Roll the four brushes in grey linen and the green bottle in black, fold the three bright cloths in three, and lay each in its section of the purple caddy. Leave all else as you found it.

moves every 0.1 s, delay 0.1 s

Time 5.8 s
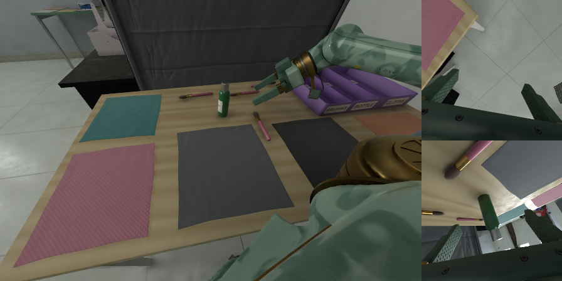C549 R534564357423563513475490404110e620532295 L364541252501600500423500436110e384507186 E460549

R486502512509495503500e494510513
R493501507505498502500
hold
hold
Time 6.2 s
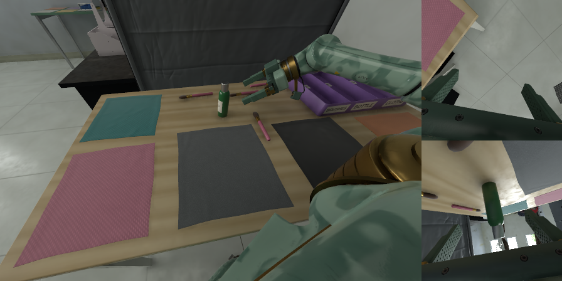C549 R528566362419557514482500402110e619535299 L364541252501600499423500436110e384507186 E460549

hold
R498500500500500500485
R489507501
R479515502500500500472
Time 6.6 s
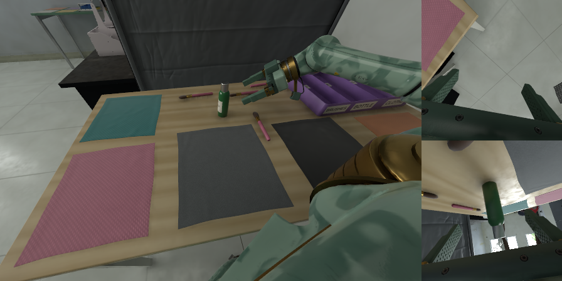C549 R528566362419557515482500402095e618535300 L364541252500600500423500436110e384507186 E460549

R474518502
R474518502500500500485
R475518503
R477517503
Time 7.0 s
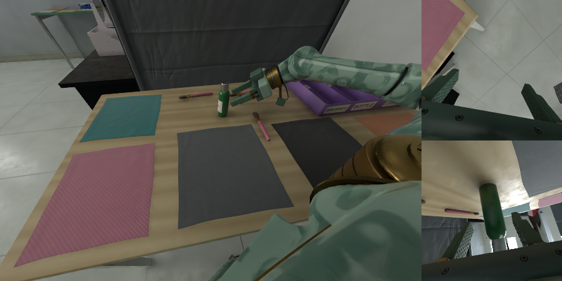C549 R517574363419557514482500402065e613535308 L364541252500600500423500436110e384507186 E460549

R486510501
hold
hold
R501499500501500500460
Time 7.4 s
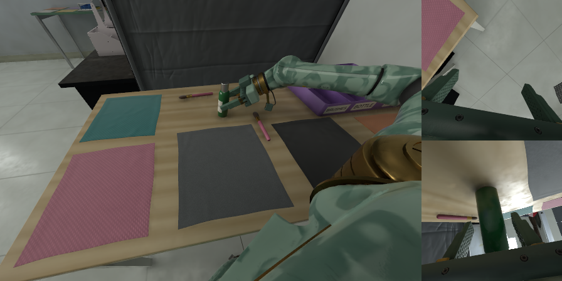C549 R512578364419558514482500402065e611535311 L364541252500600499423500436110e384507186 E460549

R500499500
hold
hold
hold
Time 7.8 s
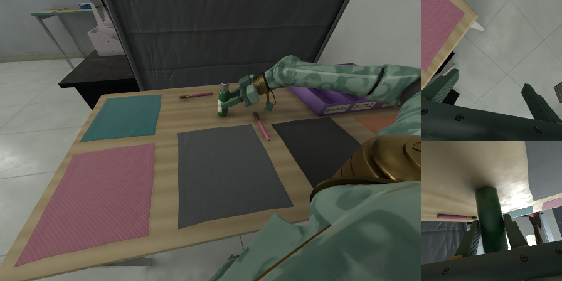C549 R512578364420558515482501402040e611535311 L364541252501600499423500436110e384507186 E460549

hold
hold
hold
R500498499
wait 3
R502485499
R503472498
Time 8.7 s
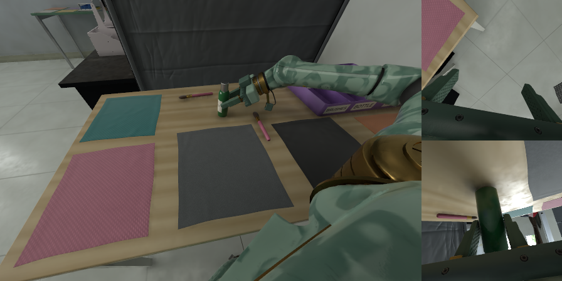C549 R512577364420558515482500402040e611535311 L364541252501600499423500436110e384507186 E460549

R505472497
R505479496500500499500
R507490495499499493500
R510499494499497486500
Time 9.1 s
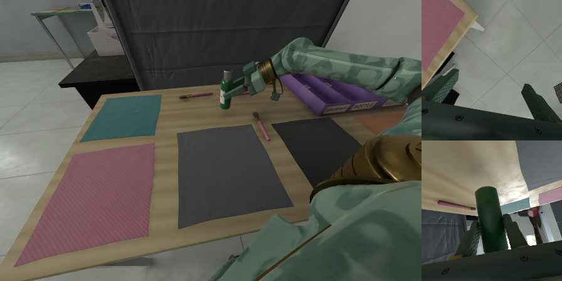C549 R514567362422561514483501402040e612534309 L364541252501600499423500436110e384507186 E460549

R514502494499496483500
R517503493499496483500
R519503492499496483500
R522503490499496482500
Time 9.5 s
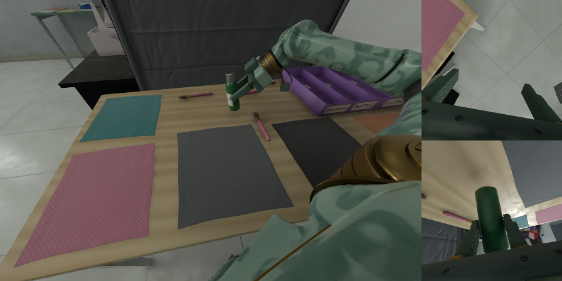C549 R520568360437577509488502401040e611534311 L364541252500600499423500436110e384507186 E460549

R524503489499496482500
R526503489499496483500
R528503488499496482500
R530503487499496482500
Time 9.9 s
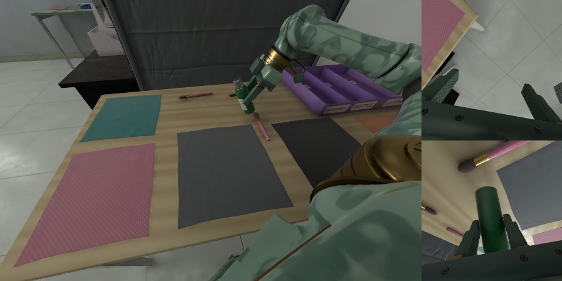C549 R532569355462592504496503400040e610533311 L364541252501600499423500436110e384507186 E460549

R531503487499496482500
R533503487499496482500
R534503486499496482500
R534503486499496482500
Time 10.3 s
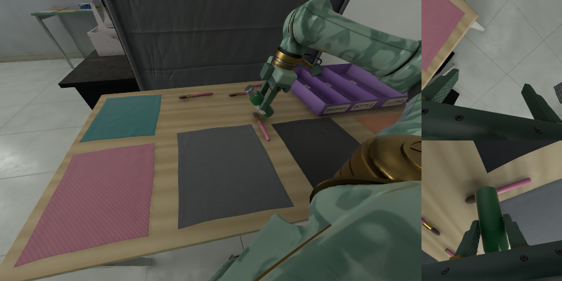C549 R544570350483599502501502400040e611532310 L364541252501600499423500436110e384507186 E460549

R534503486499496482500e504500495
R535503485498496482500e504499494
R535502485498496482500e505498493
R535502486499496482500e507493490
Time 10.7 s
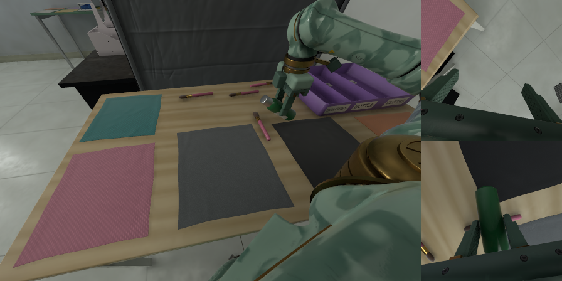C549 R561572343513599500508499400040e614531306 L364541252501600499423500436110e384507185 E460549

R535503486499496482500e506487489
R534503486498497482500e505483489
R533503486498497482500e504480489
R532503486498496482500e502476489
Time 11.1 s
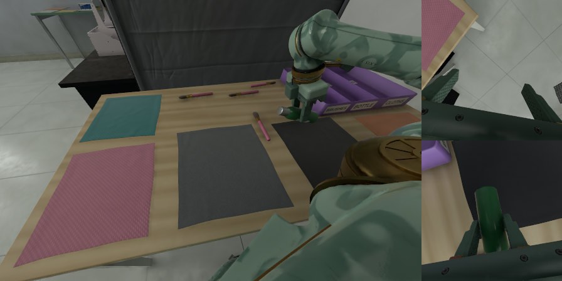C549 R573573338535594500512495401040e616527302 L364541252501600499423500436110e384507186 E460549

R530502487499496482500e502478490
R528503488499496484500e499481492
R526509488499498490500e503485487
R524515488e507492481
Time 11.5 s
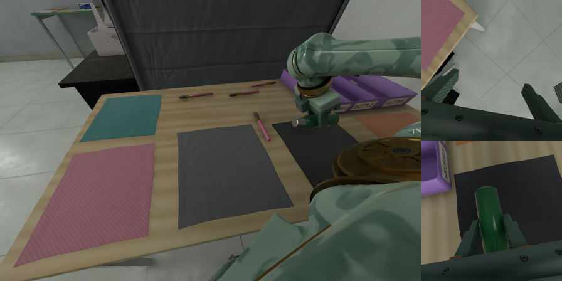C549 R588575332557582500516489402040e617516296 L364541252501600499423500436110e384507186 E460549

R523522489500500499500e509500480
R520524490
R512516494
hold
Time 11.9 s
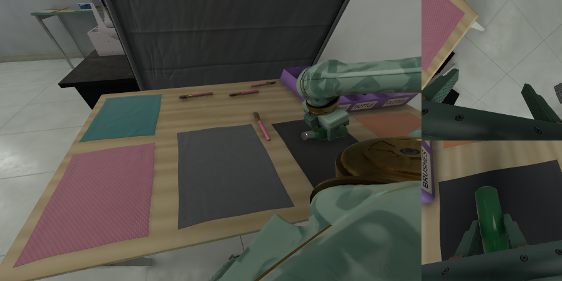C549 R595584328558582500516489402040e620517290 L364541252501600500423500436110e384507185 E460549

hold
hold
R501503501500499500500
R502508501501499500500
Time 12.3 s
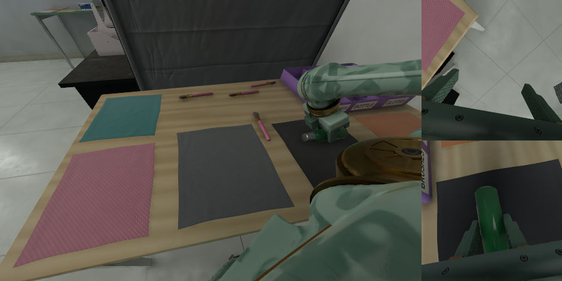C549 R596585328558582500516489402040e621517289 L364541252501600500423500436110e384507186 E460549

R501507501
R500504500
R500504500
hold
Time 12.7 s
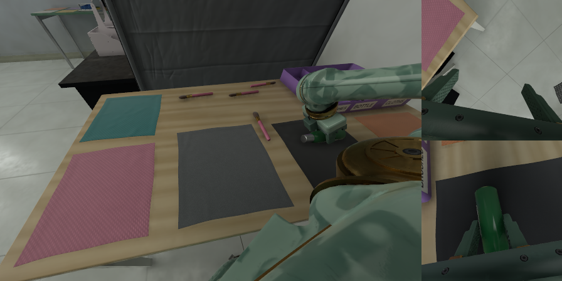C549 R596587328558581502517490402040e621518290 L364541252501600500423500436110e384507186 E460549

hold
R500501499499500501504
R500500499499500501510
R499501500500500501508
R500499500501500500512
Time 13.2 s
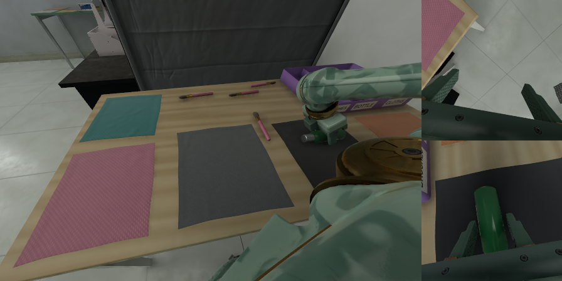C549 R596587328558581501517489402050e621518290 L364541252501600499423500436110e384507186 E460549

hold
hold
hold
R500497500
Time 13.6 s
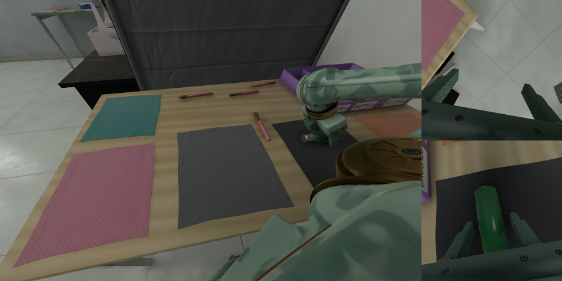C549 R596587328558581502517490402062e621518290 L364541252500600500423500436110e384507186 E460549

R498487499
R496476498e500492496
R496471498e499490495
R496473499e498488496
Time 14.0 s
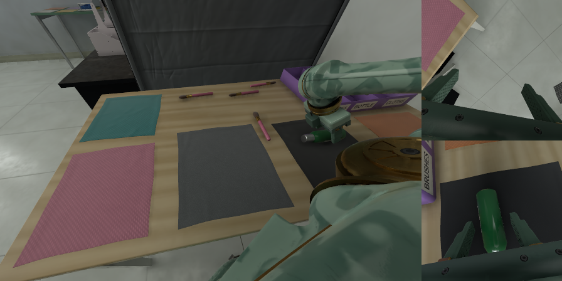C549 R595581328558581502517490402062e620516289 L364541252500600499423500436110e384507186 E460549

R498483499499500500500
hold
hold
hold
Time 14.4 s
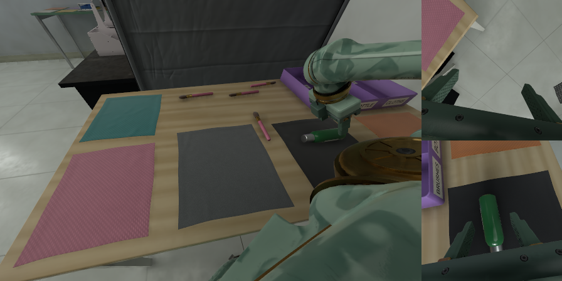C549 R594574328558581501517490402062e620512287 L364541252501600500423500436110e384507186 E460549

hold
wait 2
R500501500
hold
hold
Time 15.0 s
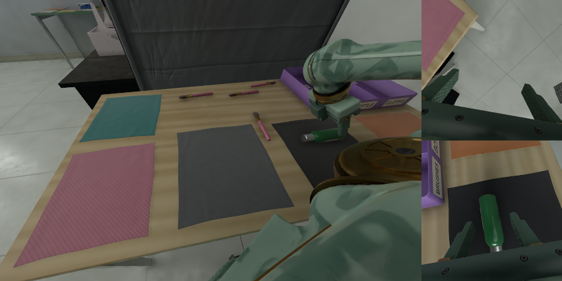C549 R594574328558581501517489402062e620512288 L364541252500600500423500436110e384507186 E460549

hold
R500500500501501500500
R497501501503504502500
R492503503505508505500e501507504
R487506505509514507500e501513507
